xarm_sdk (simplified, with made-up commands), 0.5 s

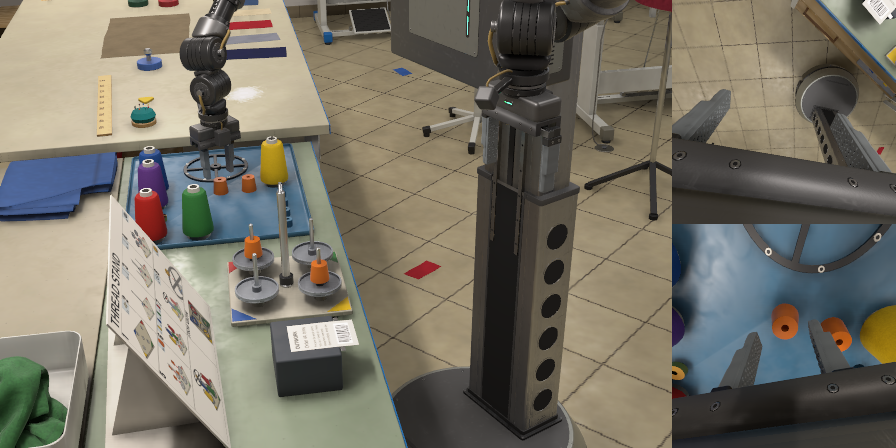R 414 -489 64, 1 0 -100, -100 -9 0, 52. L 366 478 412, 0 0 -100, 0 -100 0, 110. Base. Camera 1231 1393 984, -46 -76 -47, -85 53 -3
right.set_servo_cartesian([413.7, -488.8, 64.3, -179.7, -0.3, -84.8])
right.set_gripper_position(402)
left.set_servo_cartesian([366.3, 478.3, 411.9, 180.0, 0.0, 0.0])
left.set_gripper_position(850)
base.move(0.0, 0.0, 0.0)

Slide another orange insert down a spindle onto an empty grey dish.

right.set_servo_cartesian([412.6, -489.0, 23.9, -179.8, -0.3, -84.8])
left.set_servo_cartesian([366.8, 478.1, 411.7, 180.0, 0.0, 0.0])
